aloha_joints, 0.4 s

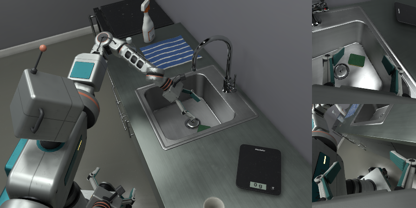R joints 68 44 -25 144 -97 84 6, 358 -62 1037, -5 87 -48, 84 -22 -49, 144. L joints -5 111 22 123 -118 48 34, 645 399 961, 71 -13 -70, -18 -98 0, 116. Torso joints 167. Camera 684 -621 1994, -16 70 -69, 99 12 -11
[-0.089, 1.946, 0.384, 2.155, -2.059, 0.836, 0.593, 0.81, 1.180, 0.776, -0.428, 2.512, -1.696, 1.474, 0.103, 1.00, 0.167]

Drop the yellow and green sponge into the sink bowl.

done
